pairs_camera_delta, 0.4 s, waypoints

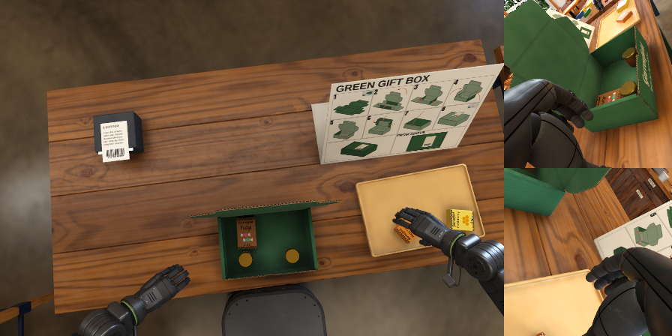R 412 164 930, 0 16 99, -73 -67 10, 74, tips 12 -4 104, 17 83 105, 3 82 105, -11 83 103, -23 82 89. L -189 290 875, 15 5 99, -80 60 9, 52, tips 12 -7 105, 18 -72 105, 4 -72 105, -11 -72 102, -23 -74 92. Base. Camera 1851, 0 -16 -99

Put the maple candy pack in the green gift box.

R: position x=+60 y=-3 z=+0 rotation rx=+0.0 ry=+1.5 rz=+6.5 grip=-1 thumb thumb_x=+0 thumb_y=+0 thumb_z=+0 index index_x=+0 index_y=+0 index_z=+0 middle middle_x=+0 middle_y=+0 middle_z=+0 ring ring_x=+0 ring_y=+0 ring_z=+0 little little_x=+0 little_y=+1 little_z=+0 | L: position x=+0 y=+0 z=+0 grip=+1 thumb thumb_x=+0 thumb_y=+0 thumb_z=+0 index index_x=+0 index_y=+0 index_z=+0 middle middle_x=+0 middle_y=+0 middle_z=+0 ring ring_x=+0 ring_y=+0 ring_z=+0 little little_x=+0 little_y=+1 little_z=+0
